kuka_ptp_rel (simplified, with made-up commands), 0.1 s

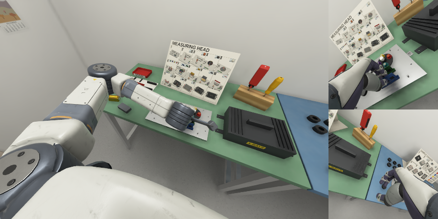R joints 125 105 -102 128 75 -82 35, 395 -456 188, 0 0 -100, 98 -21 0, 28, tips 15 26 125, 24 68 125, 7 68 125, -10 40 66, -21 40 59. L joints 84 31 -96 131 39 -93 101, 448 47 57, 7 -2 -100, -100 1 -7, 0, tips 15 -42 124, 24 -53 125, 6 -53 125, -10 -42 56, -22 -42 51. Torso joints 622. Base. Head 23 49. Camera 122 30 510, 60 26 -76, 39 -92 0

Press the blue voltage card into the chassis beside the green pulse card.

R: GRIP(27.6)
L: PTP_REL {A1 -0.31, A2 -0.02, A3 -0.25, A4 -0.13, A5 -0.46, A6 0.15, A7 0.05}
